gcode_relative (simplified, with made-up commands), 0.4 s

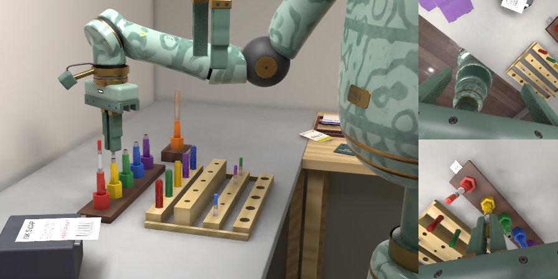R 464 -365 923, 0 0 -100, 55 -83 0, 7. L 346 -42 1139, 0 0 -100, 0 -100 0, 110. Base. Camera 506 709 1238, -20 -94 -28, -98 21 2

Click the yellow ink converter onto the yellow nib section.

T1 G91 G1 X-0.9 Y0.2 Z-6.2 A0.0 B0.0 C0.0 S0.0
